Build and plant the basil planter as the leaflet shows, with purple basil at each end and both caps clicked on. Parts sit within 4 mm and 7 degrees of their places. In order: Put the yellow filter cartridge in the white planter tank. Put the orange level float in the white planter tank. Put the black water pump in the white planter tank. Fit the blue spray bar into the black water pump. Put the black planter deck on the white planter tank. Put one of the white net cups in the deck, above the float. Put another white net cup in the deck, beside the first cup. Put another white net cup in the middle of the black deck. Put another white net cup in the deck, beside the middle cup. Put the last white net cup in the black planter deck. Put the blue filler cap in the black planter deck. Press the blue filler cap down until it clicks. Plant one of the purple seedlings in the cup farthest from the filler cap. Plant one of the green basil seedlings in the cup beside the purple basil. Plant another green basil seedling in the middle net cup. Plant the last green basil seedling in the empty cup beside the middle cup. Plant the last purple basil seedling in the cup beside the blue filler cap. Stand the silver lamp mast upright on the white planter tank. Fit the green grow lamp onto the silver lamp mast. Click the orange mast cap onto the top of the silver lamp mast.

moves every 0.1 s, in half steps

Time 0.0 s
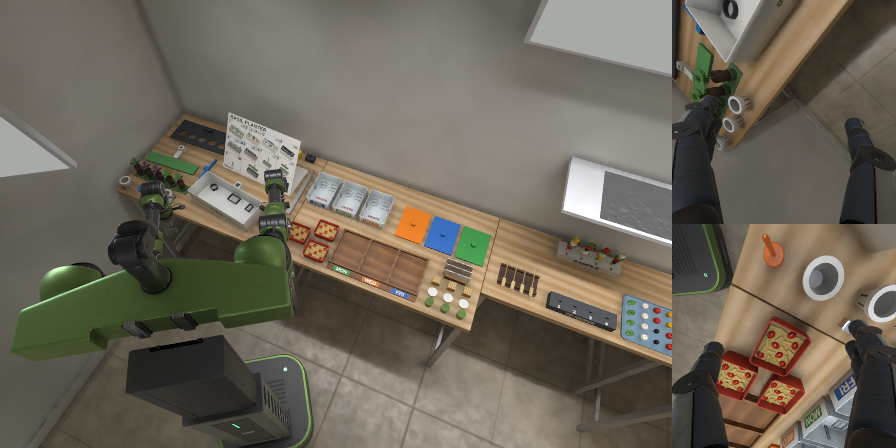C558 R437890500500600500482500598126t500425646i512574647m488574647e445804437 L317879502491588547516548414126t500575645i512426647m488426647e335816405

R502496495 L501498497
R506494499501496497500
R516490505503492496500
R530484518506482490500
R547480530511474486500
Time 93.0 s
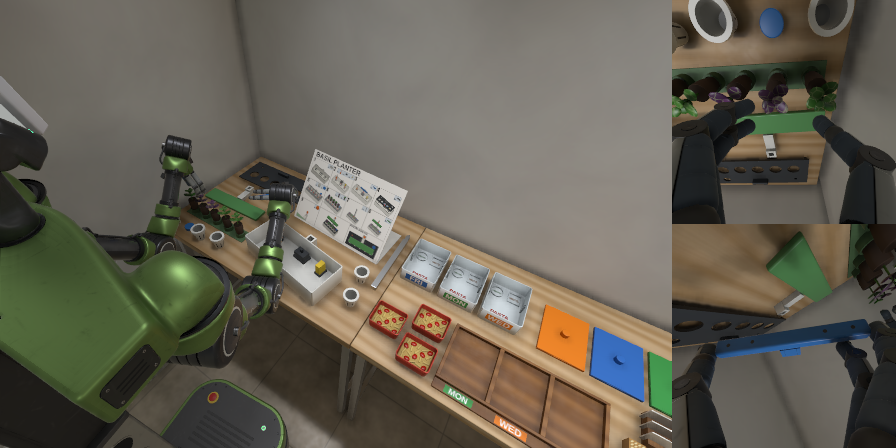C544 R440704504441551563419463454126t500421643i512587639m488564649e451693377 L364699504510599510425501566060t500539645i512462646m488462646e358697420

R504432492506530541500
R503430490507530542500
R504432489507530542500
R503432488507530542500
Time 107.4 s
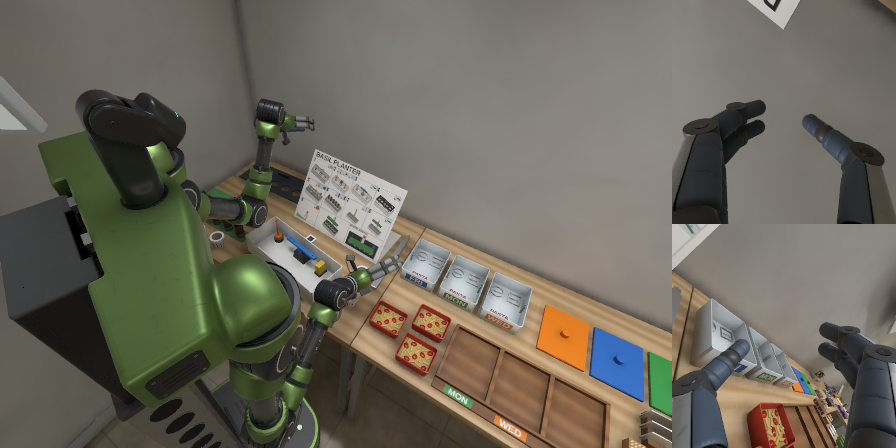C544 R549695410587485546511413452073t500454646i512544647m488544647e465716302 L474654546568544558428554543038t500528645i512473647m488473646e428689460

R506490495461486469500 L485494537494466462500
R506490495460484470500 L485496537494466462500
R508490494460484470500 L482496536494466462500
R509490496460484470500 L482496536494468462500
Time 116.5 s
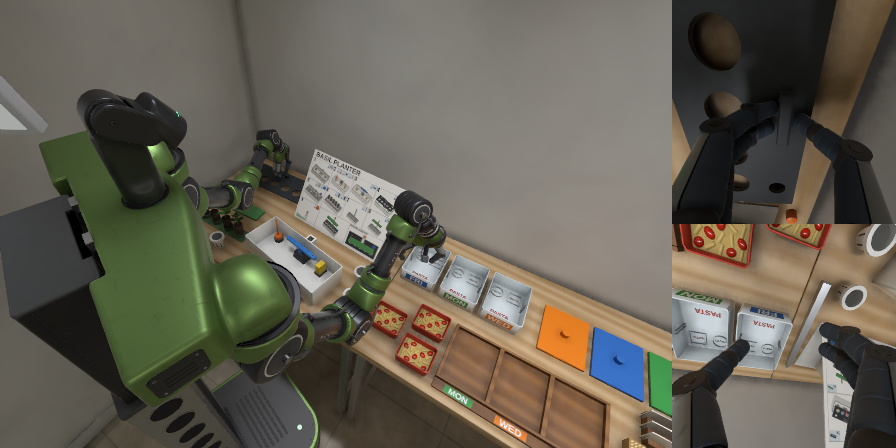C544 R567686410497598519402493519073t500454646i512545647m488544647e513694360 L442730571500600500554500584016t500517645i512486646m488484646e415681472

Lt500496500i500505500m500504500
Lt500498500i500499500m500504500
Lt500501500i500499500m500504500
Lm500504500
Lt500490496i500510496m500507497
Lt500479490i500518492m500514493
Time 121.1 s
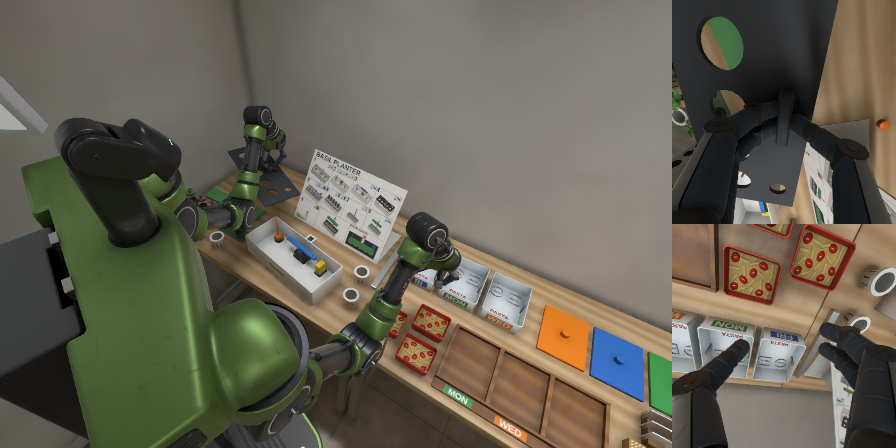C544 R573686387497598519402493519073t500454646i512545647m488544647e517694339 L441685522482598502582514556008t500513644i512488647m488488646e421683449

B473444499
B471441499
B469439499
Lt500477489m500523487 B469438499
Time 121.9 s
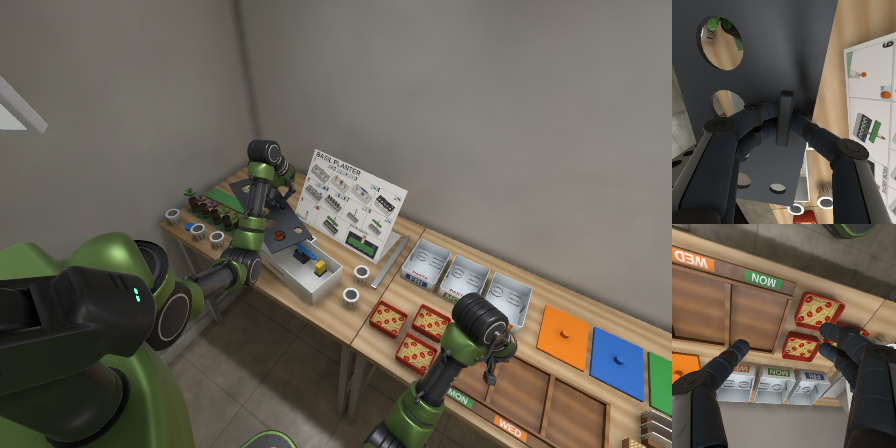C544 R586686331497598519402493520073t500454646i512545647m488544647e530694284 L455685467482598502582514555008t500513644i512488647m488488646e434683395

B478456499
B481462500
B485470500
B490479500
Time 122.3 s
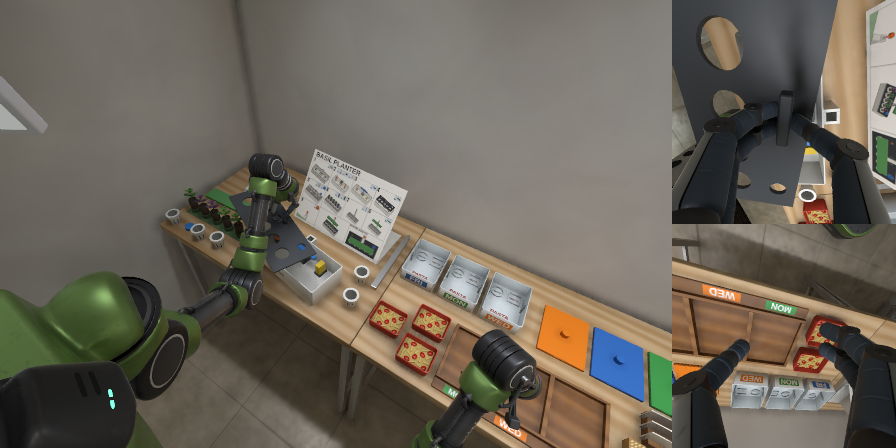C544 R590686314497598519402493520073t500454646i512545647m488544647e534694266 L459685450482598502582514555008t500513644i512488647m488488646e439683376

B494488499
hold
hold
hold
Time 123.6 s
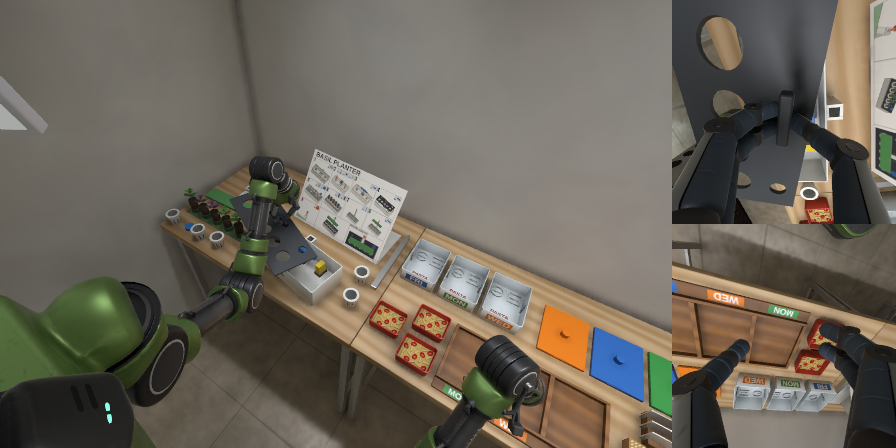C544 R590686312497598519402493520073t500454646i512545647m488544647e535694262 L460685449482598502582514555008t500513644i512488646m488488646e440683373

L509504496499496498500
L519514495498490497500
L535530496495482494500
L546540495496476491500
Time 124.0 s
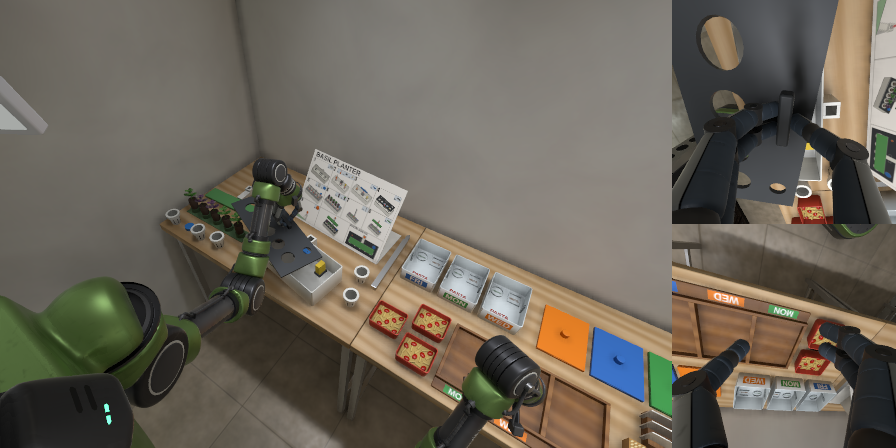C544 R590686312497598519402493520073t500454646i512545647m488544647e535694262 L463689449485599499579513560008t500513644i512488646m488488646e441684372

L554548494494472489500
L556550495495470486500
L546546495496474488500
L532538496497482492500
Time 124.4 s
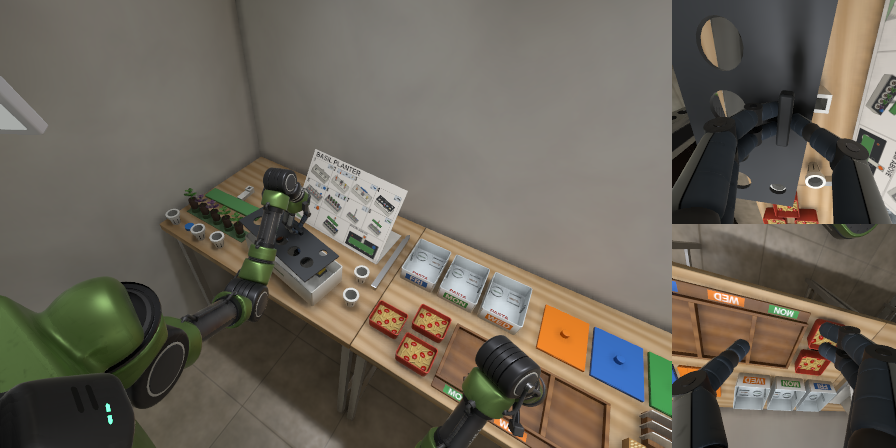C544 R590686312497598519402493520073t500454646i512545647m488544647e535694262 L471697448492600495570510571008t500513644i512488646m488488646e443686369

L519524495
hold
hold
hold
hold
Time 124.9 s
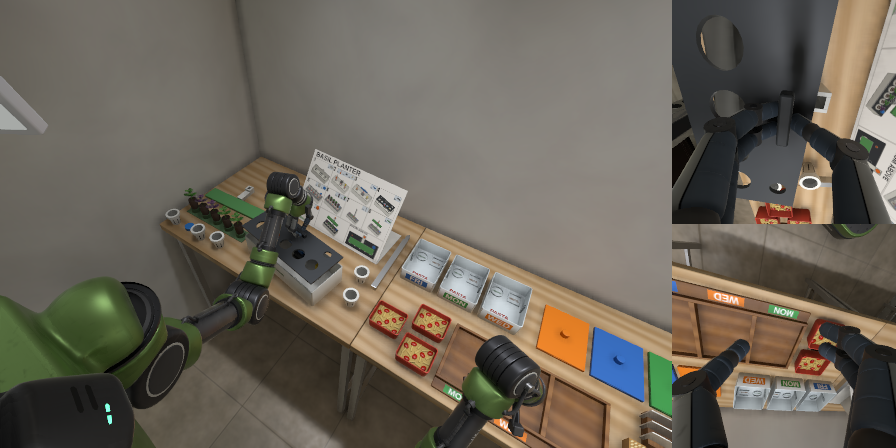C544 R590686312497598519402493520073t500454646i512545647m488544647e535694262 L473700448493600494568509573008t500513644i512488646m488488646e443688368

L499504496500500500500i500525487m500524487
L498510494
L500516493
L499516496
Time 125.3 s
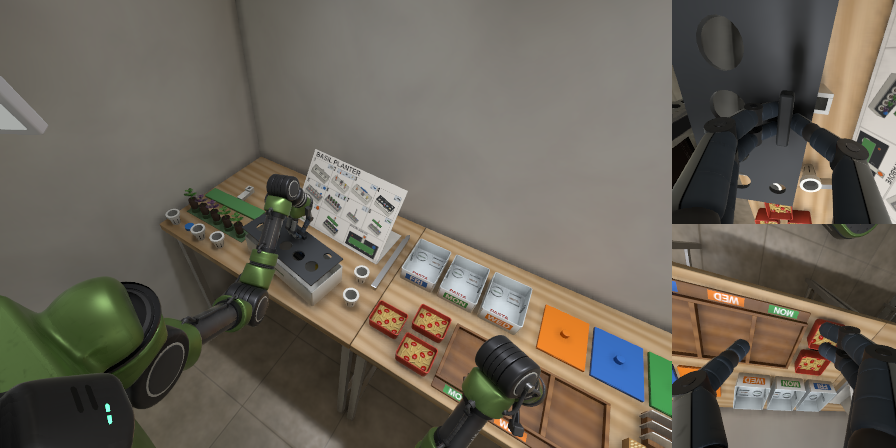C544 R590686312497598519402493520073t500454646i512545647m488544647e535694262 L473702448493600494568509573008t500513644i512489646m488489646e443688367

L500518497
L500518497
L499526496
L499532496
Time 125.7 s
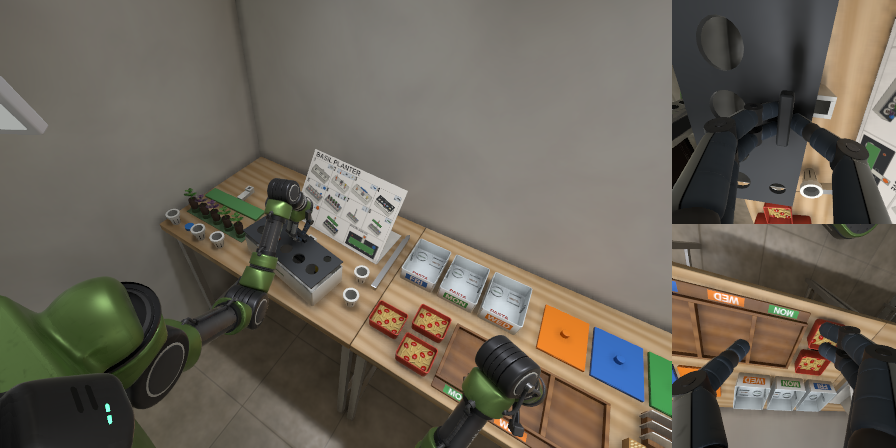C544 R590686312497598519402493520073t500454646i512545647m488544647e535694262 L473706448493600494568509572008t500513644i512489646m488489646e443690366

L499536496
L500532497
L500522497
hold
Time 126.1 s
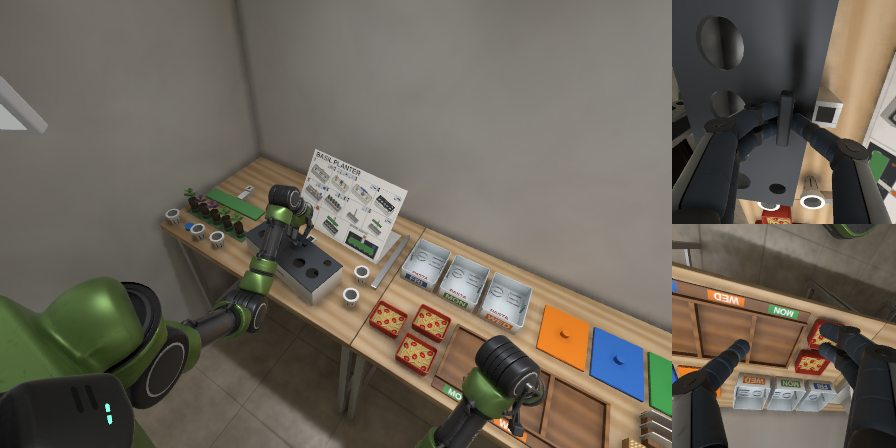C544 R590686312497598519402493520073t500454646i512545647m488544647e535694262 L473711448493600494568509573008t500513644i512489646m488489646e442692364

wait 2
Lt500479491m500524486
hold
L499502496500500500500t500484493i500519490m500519490
Lt500494498i500507497m500507497
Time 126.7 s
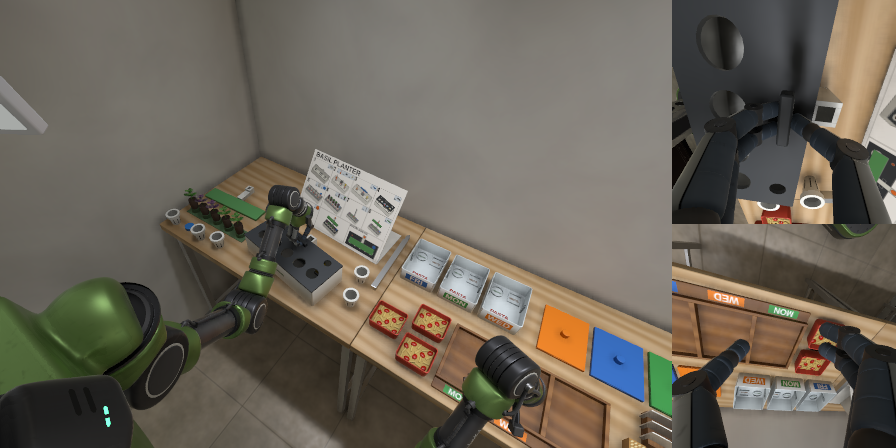C544 R590686312497598519402493520073t500454646i512545647m488544647e535694262 L473711448494600494568509573008t500513644i512489646m488489646e442692364

L499500496t500501500i500499500m500499500
Lt500502500i500498500m500498500
L499498498t500503500i500497500m500497500
L499486498t500504500
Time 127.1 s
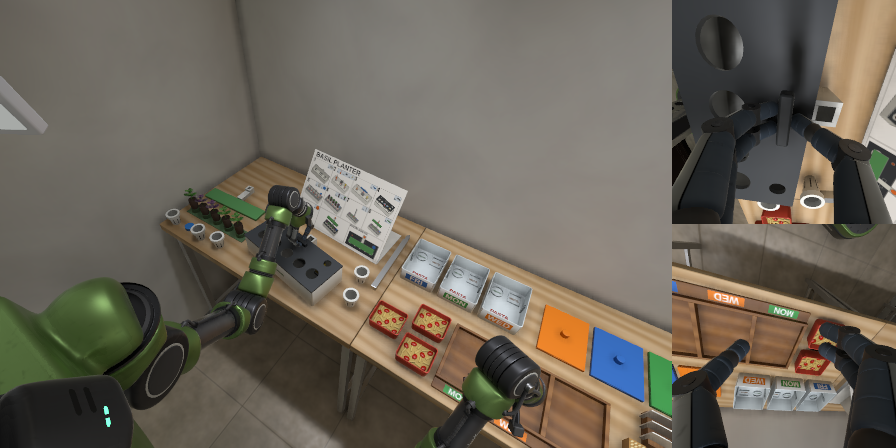C544 R590686312497598519402493520073t500454646i512545647m488544647e535694262 L473711448494600494568508573012t500515644i512486647m488486646e442692364

L499472496i500498500m500498500
L498458491502504503500i500497500m500497500
L496452485507510510500t500501501i500496500m500497500
L491454472514518515500i500497500
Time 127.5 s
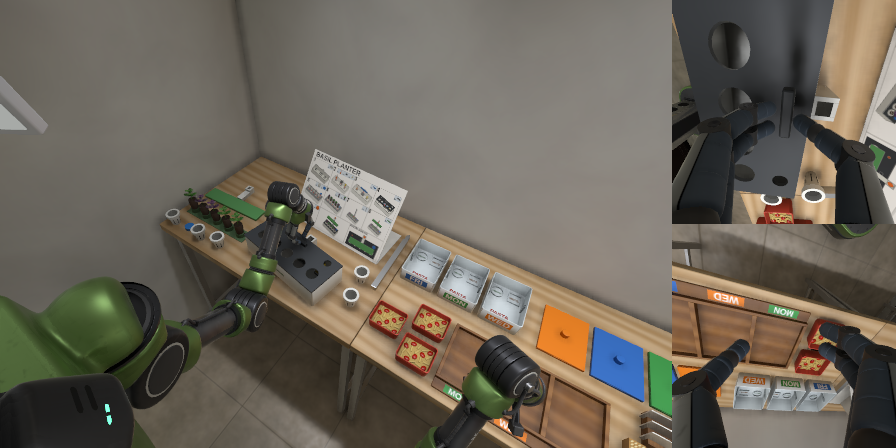C544 R590686312497598519402493520073t500454646i512545647m488544647e535694262 L473706447492600495569509571018t500519644i512483647m488483646e443691365

L486462458519524521500t500501501m500498500
L482472446521528521500
L480478440523528523500
L476484438525530523500
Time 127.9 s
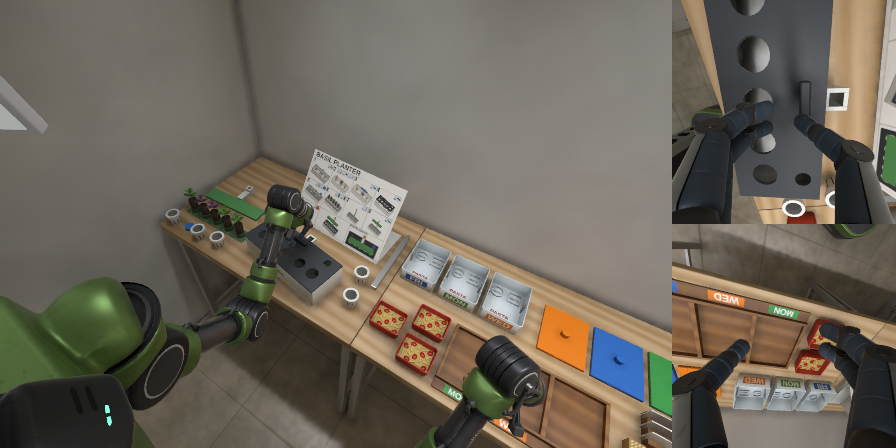C544 R590686312497598519402493520073t500454646i512545647m488544647e535694262 L470701441481598508578509562021t500519645i512481647m488481646e443696359

L476488435527530522500
L476492438526530521500
L478494441525526519500
L480496450521522514500
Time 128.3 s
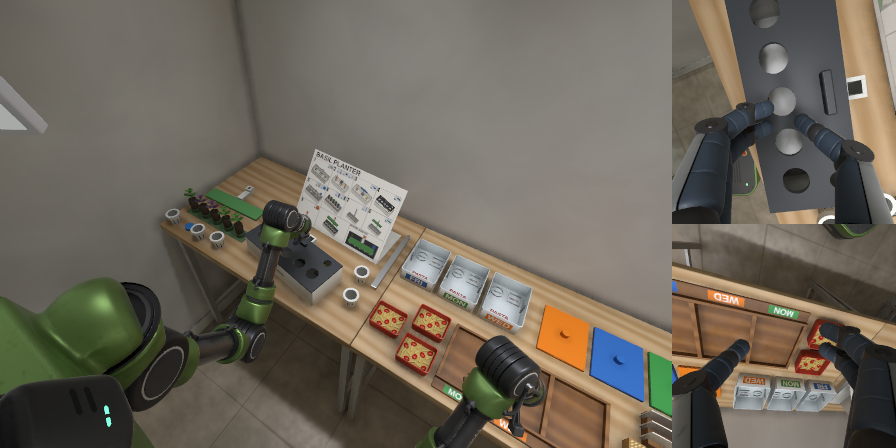C544 R590686312497598519402493520073t500454646i512545647m488544647e535694262 L466700432473593526586511550021t500519645i512481647m488481646e442703348

L485496461516518511500
L489498476510510507500
L495498486505506504500
hold
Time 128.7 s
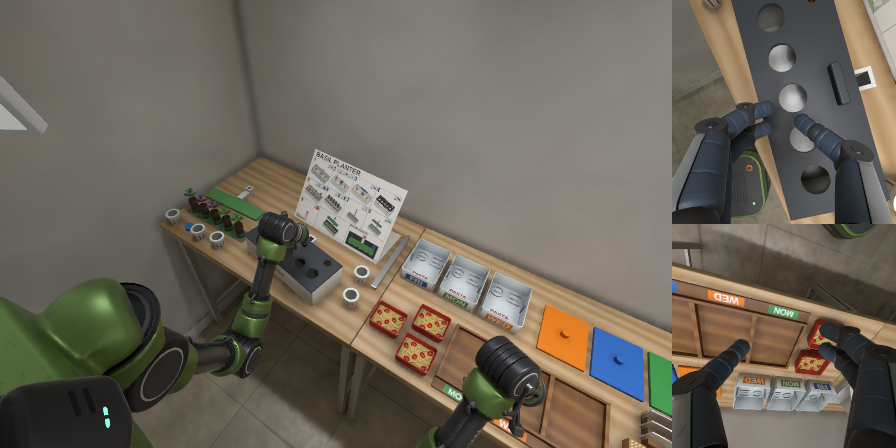C544 R590686312497598519402493520073t500454646i512545647m488544647e535694262 L464699427471589535589511545021t500519645i512481647m488481646e440707342

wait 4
L499498498
L499500498
hold
hold
B499502501
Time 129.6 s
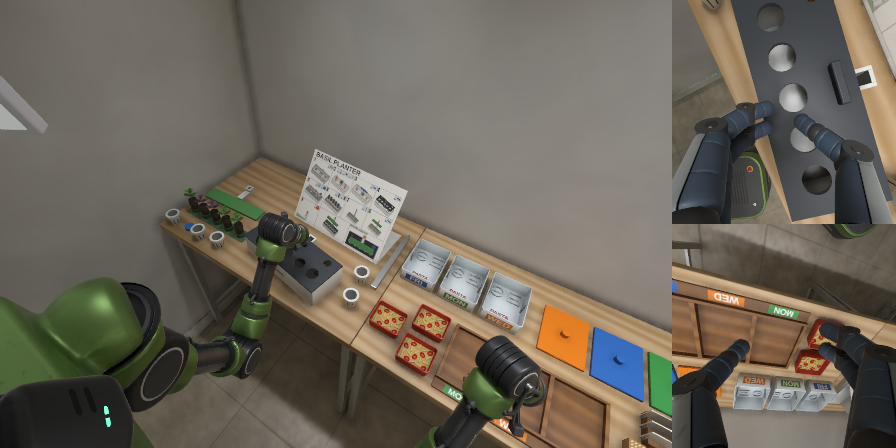C544 R590686312497598519402493520073t500454646i512545647m488544647e535694262 L464700427471589535589511544021t500519645i512481647m488481646e440707342

B498509505
B496519510
B493529515
B490539519
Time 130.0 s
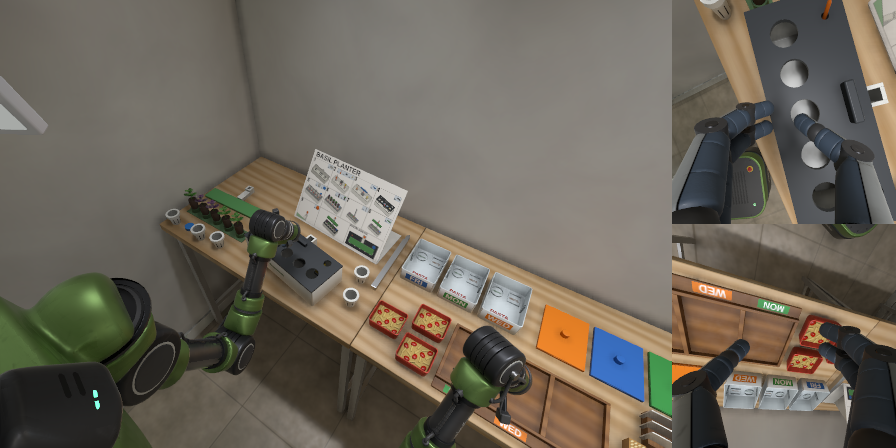C544 R584687320496598519402493517073t500454646i512545647m488544647e529694269 L455699431470589535588512547021t500519645i512481647m488481646e432707346

B488547523
B487553527
B485557530
B484561532
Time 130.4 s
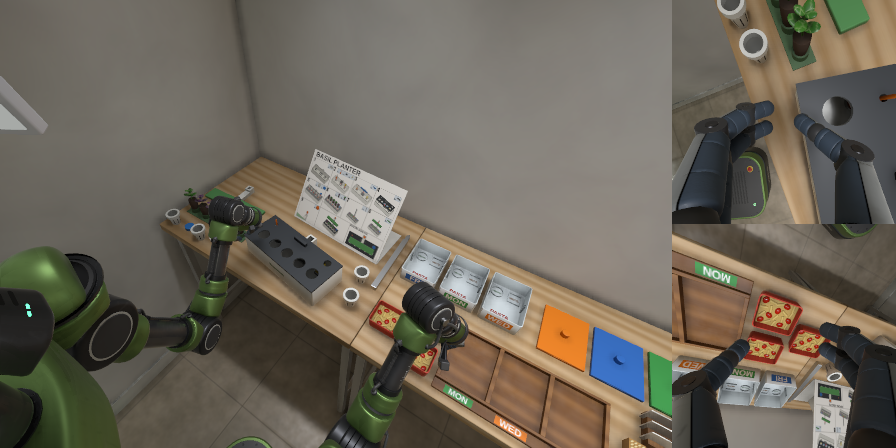C544 R558686344495598518401493510073t500454646i512545647m488544647e508694289 L421700445468589532584511553021t500519645i512481647m488481646e405707358

B484563532
B484563532
B484561532
B484558531
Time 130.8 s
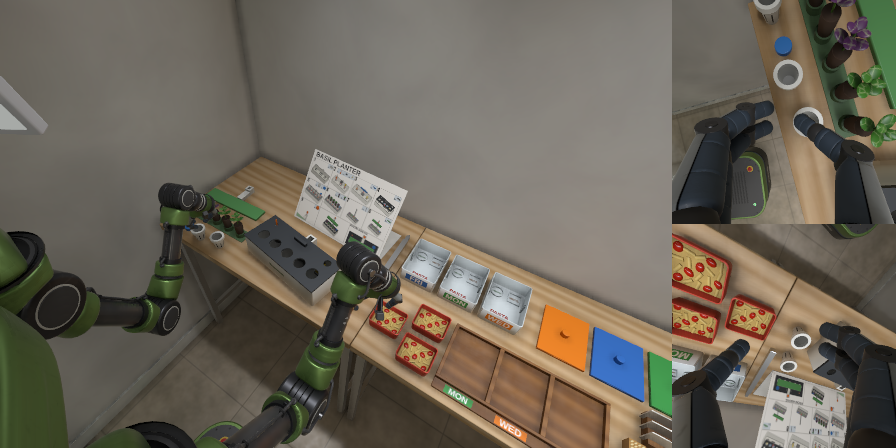C544 R525686371493598518400493500073t500454646i512545647m488544647e481694311 L378700459465589529578511561021t500519645i512481647m488481646e372707370

B486554528
B488548525
B490540521
B492532517
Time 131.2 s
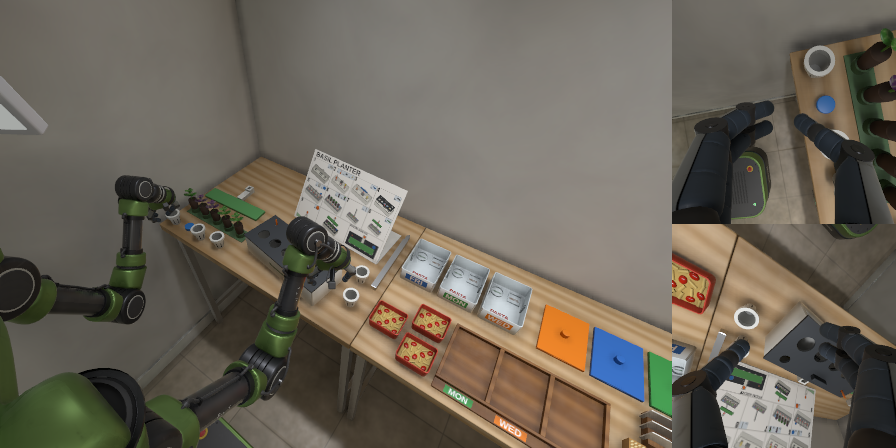C544 R497686390492598517400493492073t500454646i512545647m488544647e459694327 L344700466463589526573511567021t500519645i512481647m488481646e345707377

B495523511
B497512506
hold
hold
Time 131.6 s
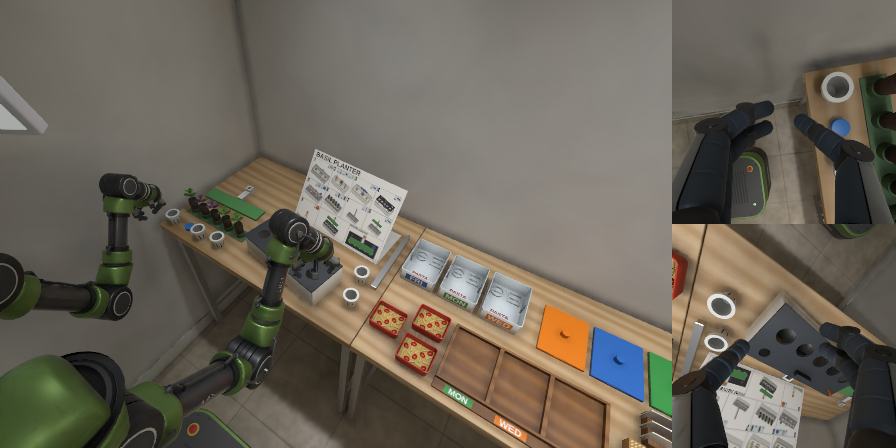C544 R489686395492598517401493490073t500454646i512545647m488544647e452694331 L334700467462589525572511569021t500519645i512481647m488481646e337707378

hold
hold
hold
hold
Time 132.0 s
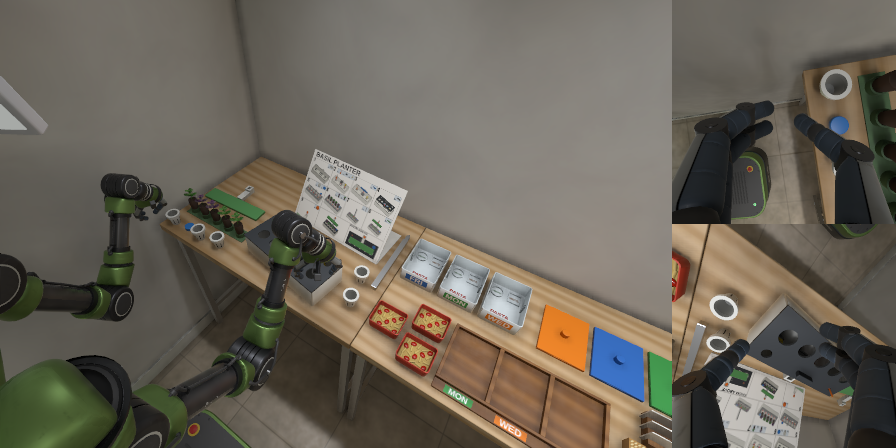C544 R490686395492598517401493490073t500454646i512545647m488544647e452694331 L335700467462589525572511568021t500519645i512481647m488481646e337707378

hold
hold
hold
L500496500501504504500t500508500i500492499m500492500
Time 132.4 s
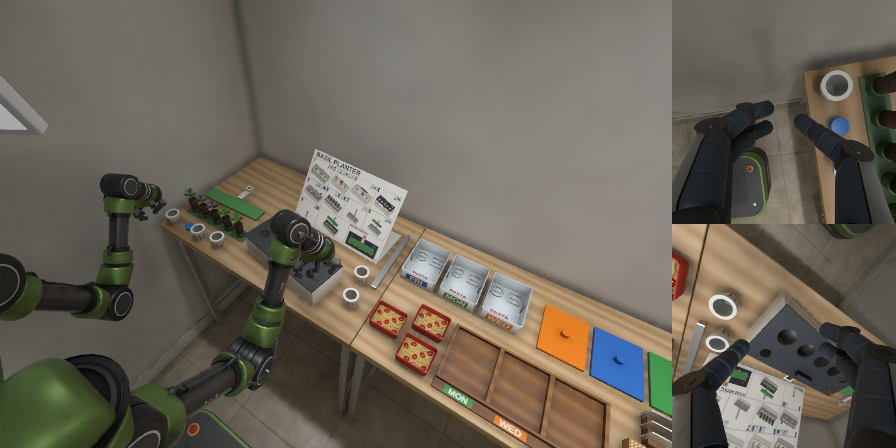C544 R490686395492598517401493490073t500454646i512545647m488544647e452694331 L335700467462589525572511568021t500519645i512481647m488481646e337707378

L496496505503510510500t500517500i500484499m500484500
L493496510505518519500t500524500i500476500m500476500
L491494514505526526500t500525500i500475500m500475500
L491492517504530532500i500482500
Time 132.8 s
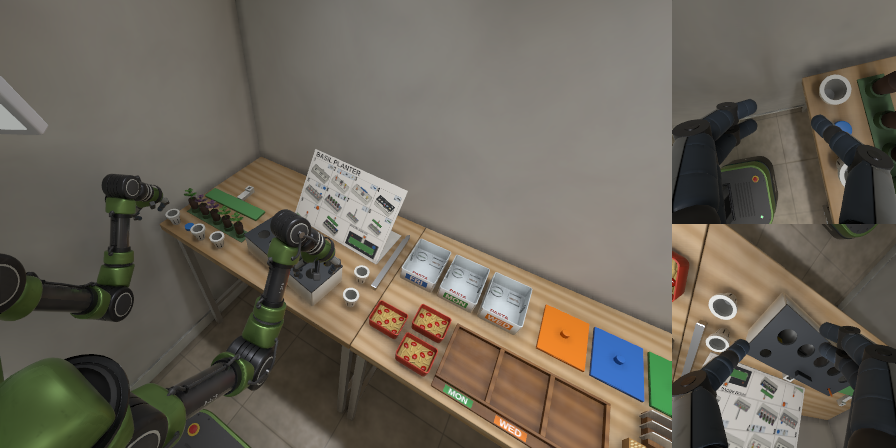C544 R490686395492598517401493490073t500454646i512545647m488544647e452694331 L334699469457585530576516563064t500542645i512460647m488460647e338707378

L492492519507534535500
L492492519505534536500
L492492519505534536500
L493490520505534536500
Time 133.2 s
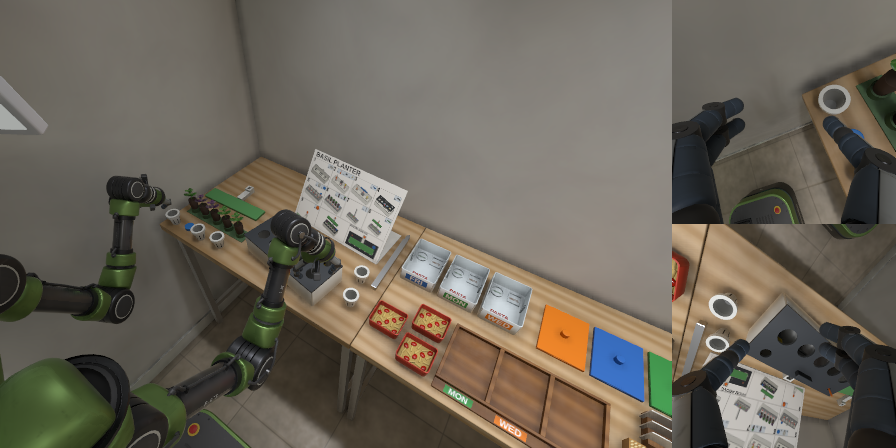C544 R490686395492598517401493490073t500454646i512545647m488544647e452694331 L333698473448575541582530549083t500551645i512451646m488451647e338708377

L493490520505536536500
L496490521505536536500
L496490521505536536500
L497490522505536536500
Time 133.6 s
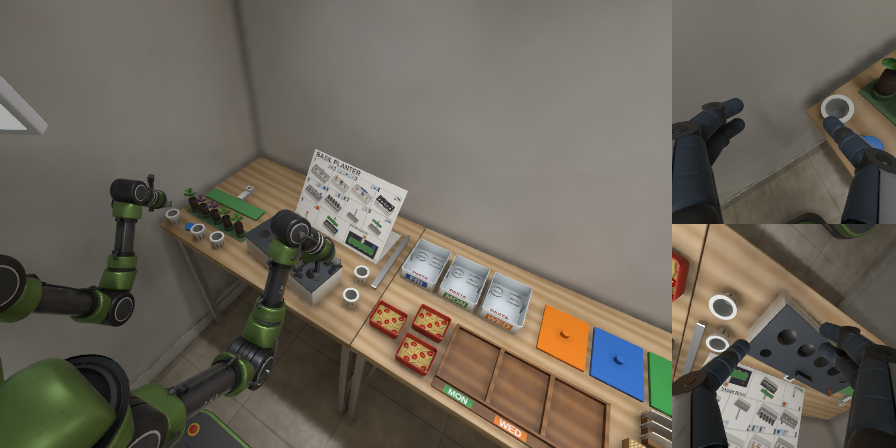C544 R490686395492598517401493490073t500454646i512545647m488544647e452694331 L331696477443563553582546534083t500551645i512451646m488451646e339708375

L499490521503536538500
L500490520502536536500
L500490520502536536500
L502490519502536536500
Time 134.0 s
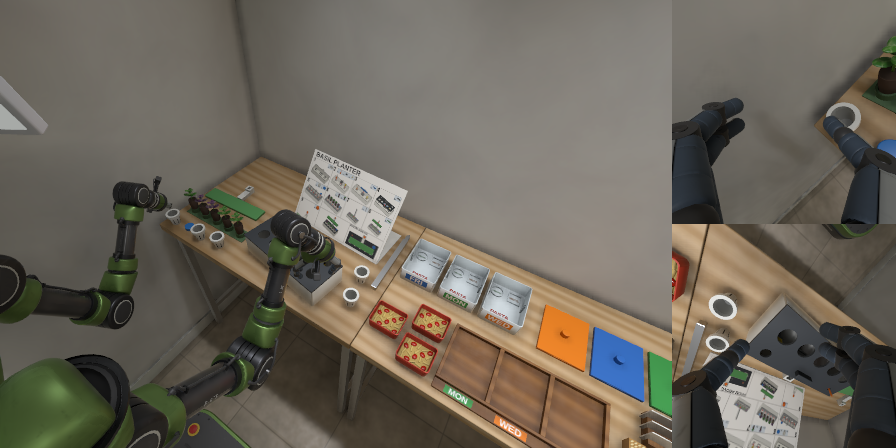C544 R490686395492598517401493490073t500454646i512545647m488544647e452694331 L331695481444551566577561519083t500551645i512451646m488451646e339709373

L502490519502536536500
L505490519501536537500
L505490519501534537500
L506492518499536536500
